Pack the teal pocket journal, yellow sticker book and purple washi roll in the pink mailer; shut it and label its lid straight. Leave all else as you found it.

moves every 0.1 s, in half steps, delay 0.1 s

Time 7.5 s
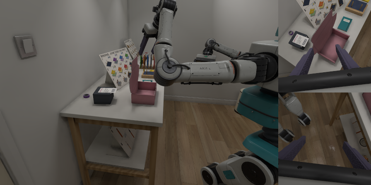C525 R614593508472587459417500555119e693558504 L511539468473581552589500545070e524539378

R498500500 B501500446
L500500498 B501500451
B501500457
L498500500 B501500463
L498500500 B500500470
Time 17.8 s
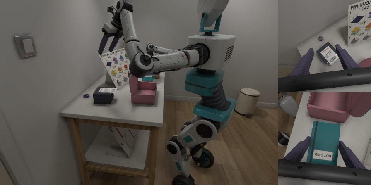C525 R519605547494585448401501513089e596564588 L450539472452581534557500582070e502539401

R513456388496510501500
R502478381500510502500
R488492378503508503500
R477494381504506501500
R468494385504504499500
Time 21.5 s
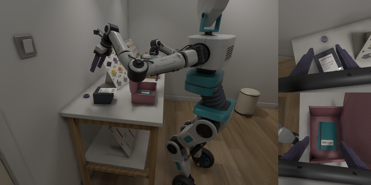C525 R518593507481586453407499536097e588565578 L429569481452586520530494595070e497548412

R528498630495536495500 L431594531494490501500
R526498630493536494500 L435592532496494501500
R527500628493538494500 L440586529497498503500
R527500628493540494500 L451568523499500506500
R527498628493540494500 L465546516
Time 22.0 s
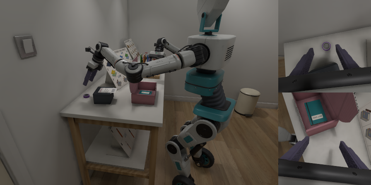C525 R525592543468584457425505566097e610569595 L411595488452587511521499598070e494556428

R526498630493542496500e573502528 L481522510
R526502630493544496500 L493506504
R526504630495544497500
R526506630494546499500
R526508632498548501500
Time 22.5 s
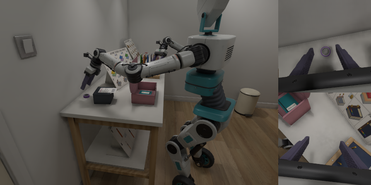C525 R532592579455583467457513589097e630569604 L406602490450586511522500598070e493558432

R525512634500548500500
R525516634504548499500
R525520634508550500500
R526526632513550499500
R523528625515546497500
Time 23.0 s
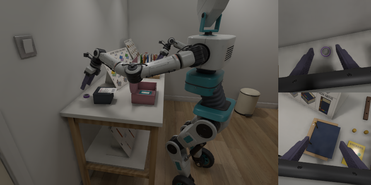C525 R539596615445583491502512599097e645567606 L406602490450586511522500598070e493558432

R519526601515538496500
R516520572514528495500
R508510537509514498500
R502502511504504499500
hold
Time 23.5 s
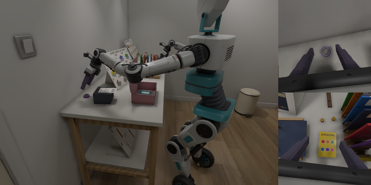C525 R543602639448584517532501595097e647566606 L406602490450586511522500598070e493558432

hold
hold
hold
R497520505
R495540513 L500506500
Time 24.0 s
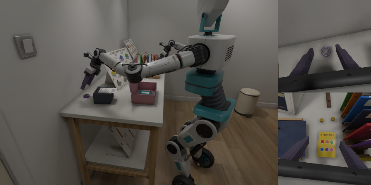C525 R543602640448584518532500595097e647566606 L406602490450586511522500598070e493558432

R494548515 L496530501
R495546513 L491554502
R496542509 L492562500
R497540505 L494558501
R499536504 L496550501
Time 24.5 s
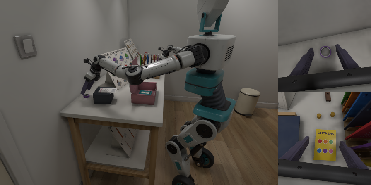C525 R541614643449584517532500595097e646570605 L404613490450586511522500598070e494561433

R500530502 L498538501
R500518500 L500522500
hold
hold
R500498500500500500460 L500498500500500500460
R500500500500500500460 L500500500500500500460
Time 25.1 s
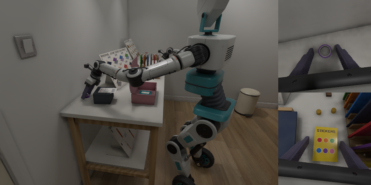C525 R541620643448584518532500595097e646572604 L404620491450586511522500598070e495564434

R500500500500500500460 L500500500500500500460
hold
R500500500500500500473 L500500500500500500465
hold
hold
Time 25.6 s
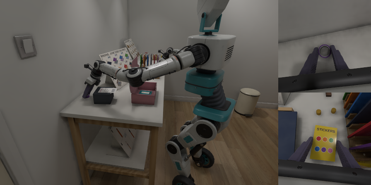C525 R541620643448584518532500595074e646572604 L404620491450586511522500598040e495564434

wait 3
R499472498 L500472500
R498442493 L502442500
R498424483 L515424499501504502500
R495424468498502500500 L529420499501510502500
R493430437494508501500e493490504 L552414498501516502500
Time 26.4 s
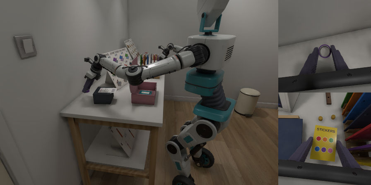C525 R541607640448584518533500595074e645569605 L406607491449585513524500597040e494561432

R492442407492512500500e490500500 L570412498501522502500
R491452393493516502500 L581412499503526503500
R488460388495520505500 L582412499503526503500
R489470384495522505500 L583412497503526503500
R489478382497524505500 L582412499503526503500
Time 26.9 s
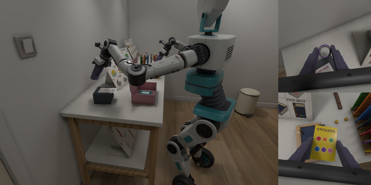C525 R539593614449583521546506588074e642568605 L426582491449582526544499590040e497554415

R487484382501522506500 L582410499503526503500
R486490381503518505500e428506485 L582410499503526503500
R484492381506514501500e419474495 L582410499503526503500
R483494383506510499500e410446497 L581410499503526503500
R485496385506508499500e402438487 L579414498503526503500
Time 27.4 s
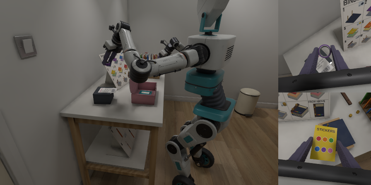C525 R536589581450580533561505579074e625568602 L449558490453579540564499577040e500546404

R487498394507506498500e399438474 L574420499501524504500
R490498415505504497500e416440472 L560434498501518502500
R492500440503502497500e442448478 L545454501502514500500
R495500468e472470489 L524474502
L508492502500504500500
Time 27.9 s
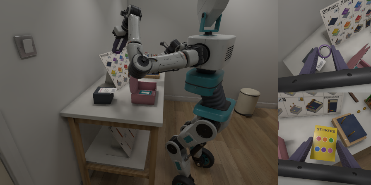C525 R533589558453579540565499576074e601552596 L465540490458577549576500565040e500541404

hold
hold
B500500501
B498500507
B494500520
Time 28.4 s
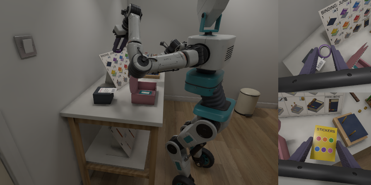C525 R533589558453579539564500577074e600551596 L465540490459577549577500564040e500541404

R500498498 B489500535
R501498496 L501498494 B485499547
R499498496 B482499557
B479499565
L500500498500498500500 B478499570
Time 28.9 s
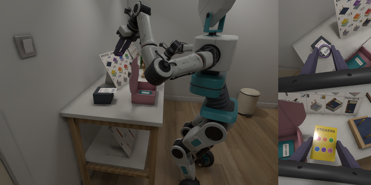C525 R527589538447579531551500586074e589551588 L472540460451577542565500576040e517541384

B478498572
B478498570
B479499566
R500500500500498502500 B481499559
R500500500 B485499550
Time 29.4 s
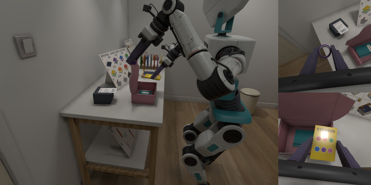C525 R525589506441579516526500597074e571551570 L492540416442577527542500591040e556541355

B489500538
L497500503 B493500524
R500500502 B497500510
R499500504500502500500 L497500503
hold
